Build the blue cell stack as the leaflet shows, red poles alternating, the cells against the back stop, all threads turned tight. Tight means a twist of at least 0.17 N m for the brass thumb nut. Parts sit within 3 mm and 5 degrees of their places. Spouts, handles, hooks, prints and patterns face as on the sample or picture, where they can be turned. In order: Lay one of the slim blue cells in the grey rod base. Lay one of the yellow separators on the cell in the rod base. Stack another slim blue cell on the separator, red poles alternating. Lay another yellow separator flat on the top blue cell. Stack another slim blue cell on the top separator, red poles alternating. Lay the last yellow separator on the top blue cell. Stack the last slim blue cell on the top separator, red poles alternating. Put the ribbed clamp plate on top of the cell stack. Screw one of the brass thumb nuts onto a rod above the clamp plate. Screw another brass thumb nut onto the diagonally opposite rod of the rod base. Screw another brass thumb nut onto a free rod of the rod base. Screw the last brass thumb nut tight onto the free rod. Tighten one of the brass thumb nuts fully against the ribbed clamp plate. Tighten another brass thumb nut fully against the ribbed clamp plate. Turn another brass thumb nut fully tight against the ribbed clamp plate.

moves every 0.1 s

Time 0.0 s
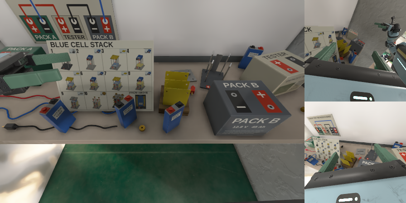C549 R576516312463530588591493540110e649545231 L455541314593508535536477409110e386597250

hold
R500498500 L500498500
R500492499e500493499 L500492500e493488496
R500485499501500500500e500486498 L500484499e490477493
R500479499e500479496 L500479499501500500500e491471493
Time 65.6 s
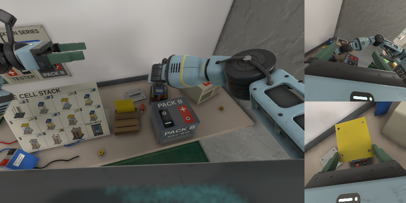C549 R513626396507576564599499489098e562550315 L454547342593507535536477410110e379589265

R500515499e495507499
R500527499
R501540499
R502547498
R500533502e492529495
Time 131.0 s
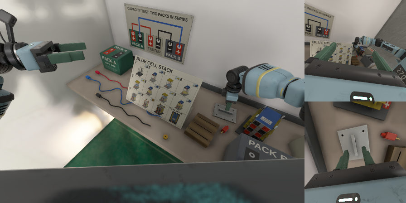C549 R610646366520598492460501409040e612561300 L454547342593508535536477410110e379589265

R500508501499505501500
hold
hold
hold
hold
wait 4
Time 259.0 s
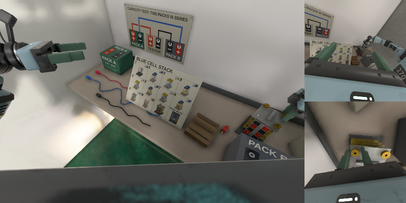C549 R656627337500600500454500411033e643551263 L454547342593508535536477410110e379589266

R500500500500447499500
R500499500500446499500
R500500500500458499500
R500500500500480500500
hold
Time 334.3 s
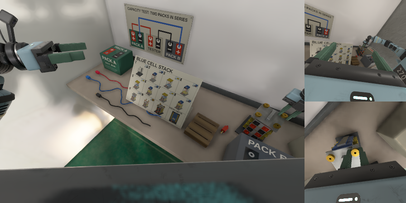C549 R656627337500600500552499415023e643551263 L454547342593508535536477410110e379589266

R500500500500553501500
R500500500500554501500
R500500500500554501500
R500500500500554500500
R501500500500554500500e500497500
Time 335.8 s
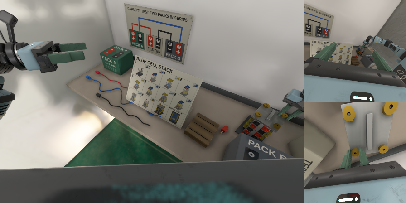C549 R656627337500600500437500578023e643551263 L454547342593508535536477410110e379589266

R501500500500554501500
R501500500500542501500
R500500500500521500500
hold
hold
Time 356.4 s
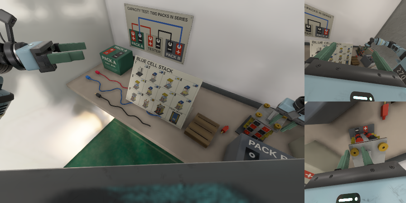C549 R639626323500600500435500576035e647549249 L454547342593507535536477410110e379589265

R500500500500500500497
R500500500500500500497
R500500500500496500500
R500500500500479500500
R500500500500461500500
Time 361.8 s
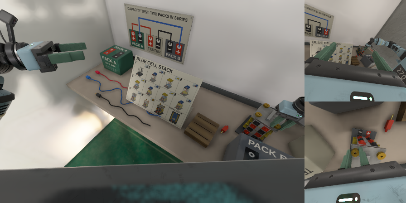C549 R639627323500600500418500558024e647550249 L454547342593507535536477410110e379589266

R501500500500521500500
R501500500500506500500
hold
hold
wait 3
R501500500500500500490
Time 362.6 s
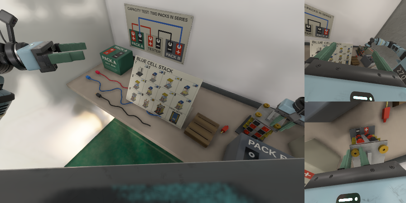C549 R639627323500600500430500572024e647550248 L454547342593507535536477410110e379589266

hold
hold
hold
R501502500
R501505500
R501506500500511500500
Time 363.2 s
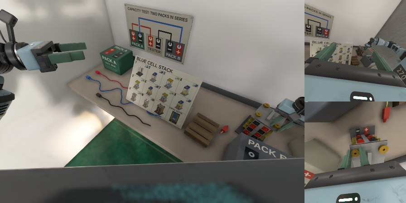C549 R639627323500600500432500573023e648550249 L454547342593507535536477410110e379589266

R501506500500530500500
R501506500500534501500
R501506499500519501500
R500505499
hold
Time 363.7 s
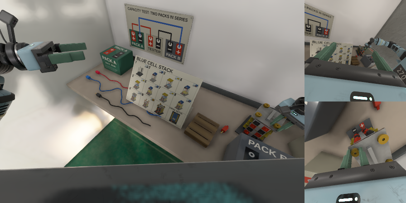C549 R639627323500600501461499592022e648550249 L454548342593507535536477410110e379590266

hold
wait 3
R500505499500519500500
R500505499500536500500
R500505499500528501500
R500504499500513501500
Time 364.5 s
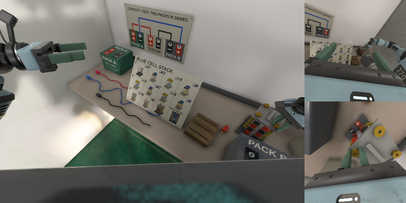C549 R639627323500600501490499599023e648550249 L454547342593507535536477410110e379589266

R500504499
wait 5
R500502499
R500501499500502500512
hold
hold
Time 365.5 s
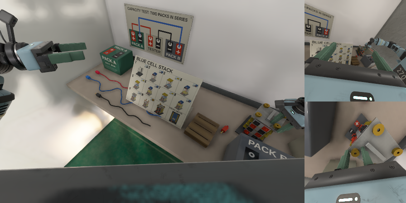C549 R639627323500600500495500600035e647550248 L454547342593507535536477410110e379589266

hold
hold
hold
R500490501500499500500
R500480504500497500500
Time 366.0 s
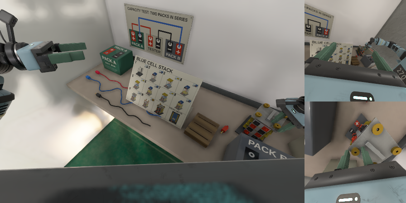C549 R639626323500600500496500600035e647550248 L454547342593508535536477410110e379589266

R501482512500492500500
R503492519500486500500
R504498523500483500500
R504500523500482500500
R503500523500482500500
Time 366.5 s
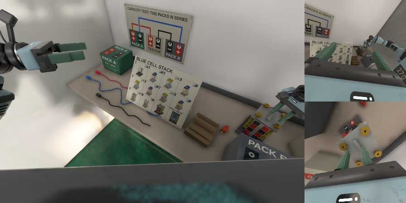C549 R641621334500600500467500595035e645551256 L454547342593508535536477410110e379589266

R503499523500482500500e492501523
R503499523500483500500
R504499523500483499500
R504501523500482499500
R504500523501482500500
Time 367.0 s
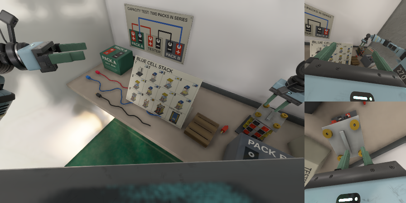C549 R643621346500600500441500580035e640553269 L454548342593508535536477410110e379590266

R504503520501485500500
R503508516500488499500
R501514510500493499500
R501517504500497500500
R501511500
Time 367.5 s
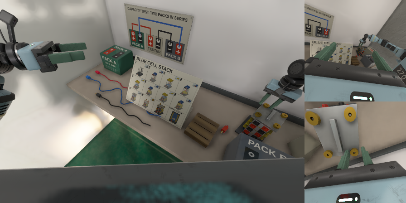C549 R644627353499600500426500568035e635556277 L454548342593508535536477410110e379589266

R500504499
hold
hold
R500500500500500500497
hold
R500500500500497500500
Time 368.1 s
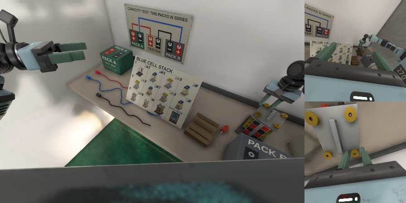C549 R644627353499600500427499568032e635556277 L454548342593508535536477410110e379589266

R500500500500477499500
R500500500500457499500e501498500
R500500500500447500500
R500500500500445500500
R501499500501445499500
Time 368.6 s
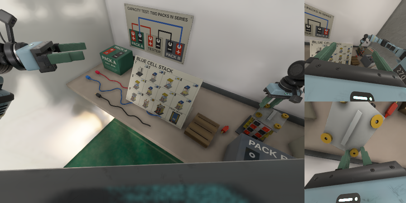C549 R644626352499600500400499500032e636556276 L454547342593507535536477410110e379589265

R500500499500446499500e499498500
R500500500500446499500
R500500501500445500500
R500502499500445499500
R500500500500446499500
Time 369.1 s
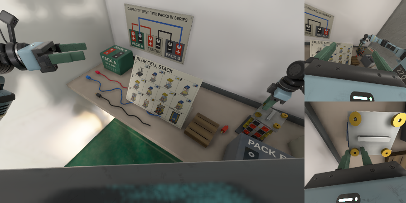C549 R644627353500600500449500414032e635556277 L454548342593508535536477410110e379590266

R500499500500445499500e500497501
R500500500500445500500
R500500500500445500500
R500501500500446499500
R500500500500446499500
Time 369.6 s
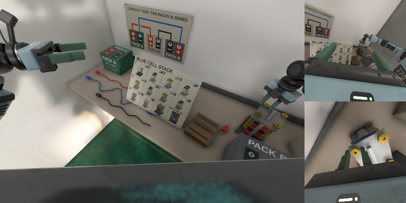C549 R644627353500600499539499408032e635556277 L454547342593507535536477410110e379589266

R500500500500449500500e500498500
R500500500500468500500
hold
R500500500500498500500
hold
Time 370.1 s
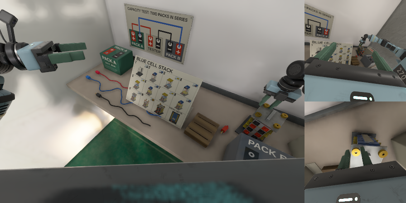C549 R644627353500600499584499445032e635556277 L454547342593507535536477410110e379589266

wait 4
R501500500
R502500500
hold
hold
hold
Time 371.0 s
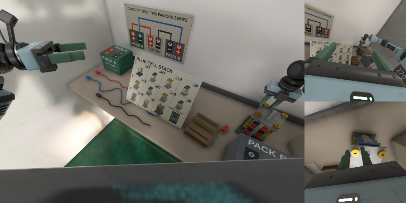C549 R644627353500600499584499445032e635556277 L454547342593508535536477410110e379589266

R500500500500500500489
hold
hold
hold
R500500500500512500500
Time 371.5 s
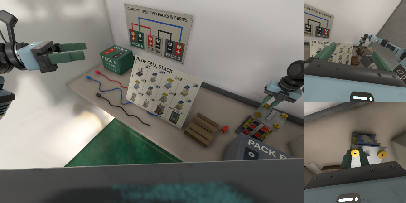C549 R644627353500600499584499445023e635556277 L454547342593508535536477410110e379589266

R500500500500532500497
R500500500500546500500
R500500500500550501500
R500500500500551501500e500498500
R500500500500551500500
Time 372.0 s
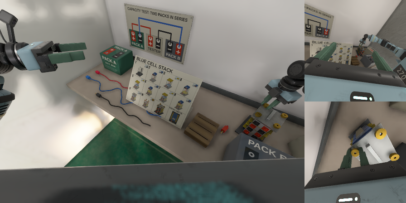C549 R644627353500600499510499401022e635556277 L454547342593507535536477410110e379589266

R500500500500551500500
R500500500500551501500
R500500500500550501500
R500500500500550501500e500497500
R500500500500551501500
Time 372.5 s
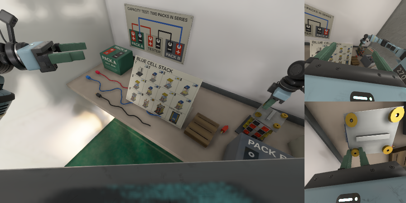C549 R644627353500600500425500434022e635556277 L454547342593507535536477410110e379590266

R501500500500551501500
R501500500500551500500
R501500500499551500500
R501500500500551501500
R501500501500551501500e500497500
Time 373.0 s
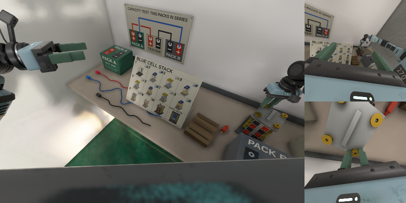C549 R644627353500600500401500515022e636556277 L454548342593507535536477410110e379590266

R501500500500550501500
R501500501500550501500
R501500500500540500500
R501500500500520500500
hold
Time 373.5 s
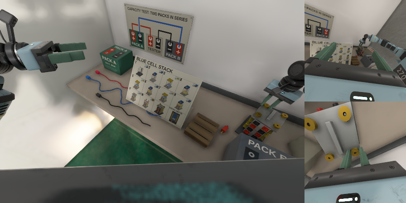C549 R645627353500600500437500578024e636556277 L454547342593507535536477410110e379589266

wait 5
R500500499500500500490
hold
hold
hold
R500501500
R500504500
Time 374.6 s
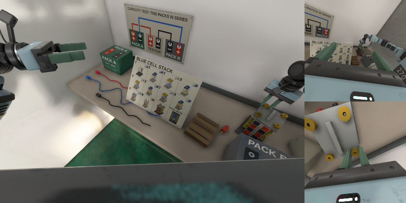C549 R645627353500600501437500578023e636556277 L454547342593507535536477410110e379589266

R500506499500511500500
R500506499500531501500
R500506500499533501500
R501505500499518500500
R500505500500506500500
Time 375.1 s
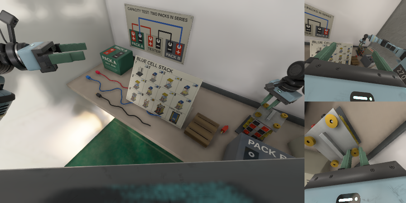C549 R645627353500600500467500594022e635556277 L454548342593507535536477410110e379590266

hold
hold
hold
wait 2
R500505500500522501500e500498500
R500505500500539501500
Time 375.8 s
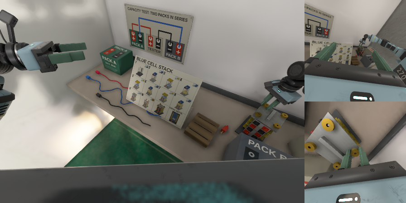C549 R645627353500600500486500599023e636556277 L454548342593507535536477410110e379590266

R501505500500531500490
R501504500500513500490
R500504500500504500490
hold
hold
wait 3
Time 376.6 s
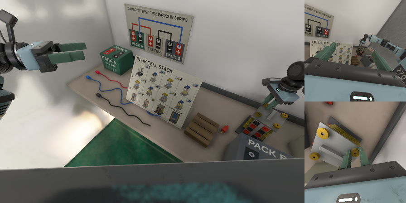C549 R645627353500600500504500600023e636556277 L454547342593507535536477410110e379589266

hold
R500502500
R500501500500501500512
hold
R500500500
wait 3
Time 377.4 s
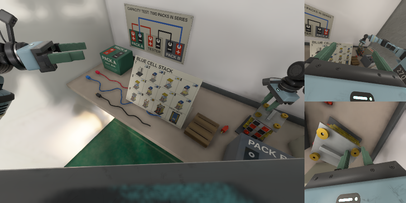C549 R645627352500600500505500600035e636556277 L454547342593507535536477410110e379589266

R501490499
R504480495
R514482482
R523492469
R525501467
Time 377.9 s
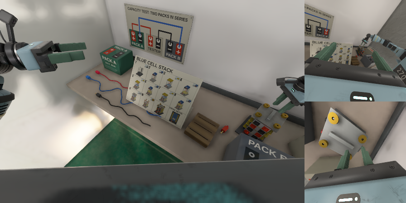C549 R652621343501600500505500600035e640553269 L454547342593507535536477410110e379589266

R521507473
R512513485
R504517495
R500512500500500500500
hold
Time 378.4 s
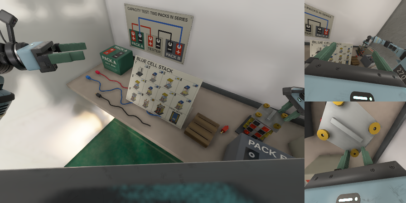C549 R656627337500600500505500600035e643554263 L454547342593507535536477410110e379589266

hold
hold
R500500500500500500497
hold
R500500500500497500500
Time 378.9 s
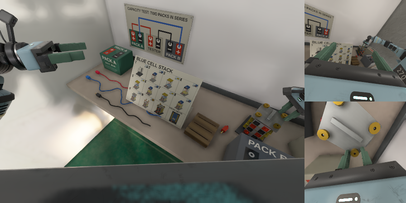C549 R656627338500600500505500600032e643554263 L454547342593507535536477410110e379589266

R500500500500484500500
R500501500500470500500
R500501500500463499500
R500500500500462499500e500497501
R500500500500462500500
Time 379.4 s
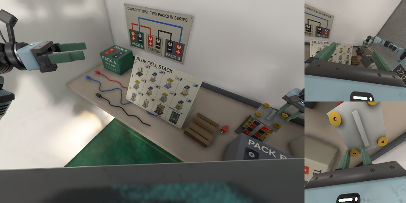C549 R656627338500600500454500589032e643553263 L454547342593508535536477410110e379589266

R500500500500464500500
R500501500500478500500
R500500500500492500500
hold
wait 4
R500500499
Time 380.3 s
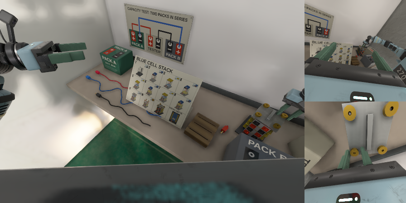C549 R656627338500600500427499568032e643553263 L454547342593507535536477410110e379589266

R501500498
hold
hold
hold
R500501500500500500484
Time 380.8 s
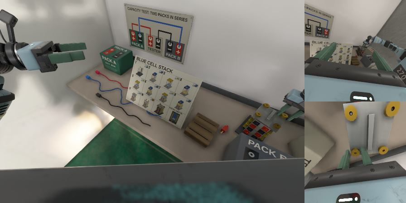C549 R656627337500600500427499568032e643553263 L454547342593507535536477410110e379589266

hold
hold
hold
R500502500
R500505500500501500492
R500506500500503500500
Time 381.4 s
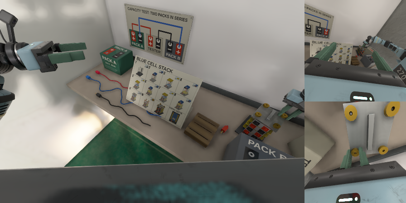C549 R657627338500600501427499568023e643553263 L454547342593507535536477410110e379589266

R500507499500506500500
R500507499500509500500
R501506499499511501500
R501506499499510501500
hold
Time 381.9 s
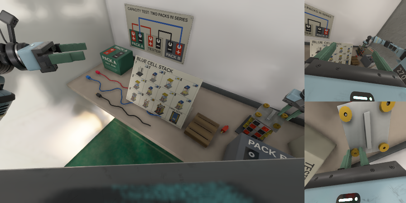C549 R657627337500600500436500577023e643554263 L454548342593507535536477410110e379590266

hold
hold
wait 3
R501506499500522500500
R501506499500539501500
R501505499500530501500
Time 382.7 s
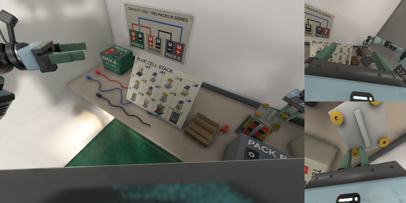C549 R656627337500600501460499591024e643554263 L454548342593507535536477410110e379590266

hold
R501505499500503500500
hold
hold
hold
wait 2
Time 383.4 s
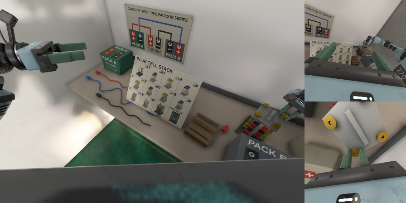C549 R657628337500600500470500595023e643554263 L454547342593507535536477410110e379589266

R500505499500520500500
R500505499500537501500
R500505499500528501500e500498500
hold
hold
